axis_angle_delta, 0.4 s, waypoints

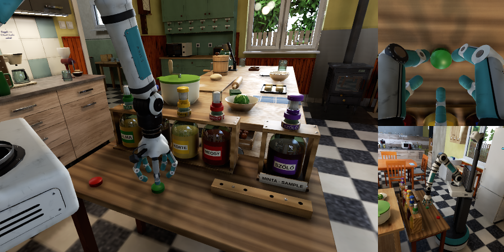R 443 100 68, 0 0 -100, 55 83 0, 65, tips 0 -40 146, 38 -13 146, 24 33 147, -24 33 147, -39 -13 146. Base. Camera 117 -390 491, 65 65 -40, 69 -72 -3

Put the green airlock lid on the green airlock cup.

position: -0.1 0.0 -4.4; rotation: -0.36 -0.57 -0.74 0.7; gripper: 5.3; thumb: 0.0 0.6 0.0; index: -0.6 0.3 0.0; middle: -0.4 -0.6 0.0; ring: 0.4 -0.6 0.0; little: 0.6 0.2 0.0
